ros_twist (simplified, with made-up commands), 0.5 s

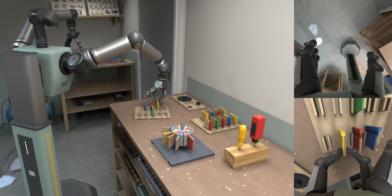R 494 -556 72, -8 14 -99, -43 89 16, 2, tips 0 -8 144, 23 104 128, 0 12 147, -23 104 128. L 606 239 375, 0 0 -100, 0 -100 0, 126, tips 0 76 145, 23 -74 147, 0 -74 147, -23 -74 147. Base. Camera -987 -1121 678, 86 38 -35, 40 -92 -1

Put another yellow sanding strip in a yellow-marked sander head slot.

right_twist: {linear: {x: -0.019, y: -0.010, z: 0.162}, angular: {x: 0.00, y: -0.01, z: 0.09}}
right_gripper: {position: 0.000}
right_thumb: {thumb_x: 0.000, thumb_y: 0.000, thumb_z: 0.000}
right_index: {index_x: 0.000, index_y: 0.000, index_z: 0.000}
right_middle: {middle_x: 0.000, middle_y: 0.000, middle_z: 0.000}
right_ring: {ring_x: 0.000, ring_y: 0.000, ring_z: 0.000}
left_twist: {linear: {x: 0.000, y: 0.000, z: 0.000}, angular: {x: 0.00, y: 0.00, z: 0.00}}
left_gripper: {position: 0.126}
left_thumb: {thumb_x: 0.000, thumb_y: 0.000, thumb_z: 0.000}
left_index: {index_x: 0.000, index_y: 0.000, index_z: 0.000}
left_middle: {middle_x: 0.000, middle_y: 0.000, middle_z: 0.000}
left_ring: {ring_x: 0.000, ring_y: 0.000, ring_z: 0.000}
cmd_vel: {linear: {x: 0.000, y: 0.000}, angular: {z: 0.000}}
